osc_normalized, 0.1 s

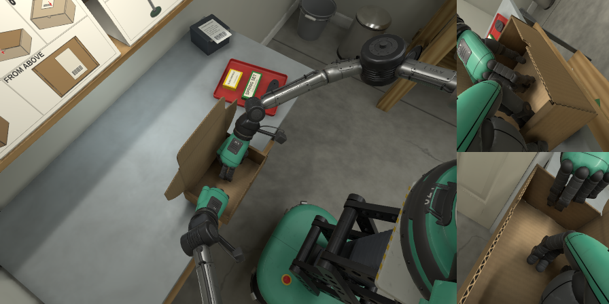R 485 19 16, -4 0 -100, 5 100 0, 52, tips 15 14 124, 24 82 125, 6 80 124, -10 40 64, -22 39 59. L 476 168 45, 31 -1 -95, -4 100 -2, 3, tips 15 -29 124, 24 -46 124, 7 -47 124, -10 -41 58, -21 -40 52. Base. Camera 355 321 814, 20 -38 -90, -83 -55 5

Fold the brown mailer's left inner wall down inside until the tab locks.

[0.000, 0.000, 0.000, 0.000, 0.000, 0.000, -0.22, 0.000, 0.000, 0.000, 0.000, 0.000, 0.000, 0.000, 0.000, 0.000, 0.000, 0.000, 0.000, 0.000, 0.000, 0.000, -0.001, 0.000, -0.008, 0.069, 0.005, 0.006, 1.00, 0.000, 0.000, 0.000, 0.000, 0.000, 0.000, 0.000, 0.000, 0.000, 0.000, 0.000, 0.000, 0.000, 0.000, 0.000, 0.000, 0.000, 0.000]
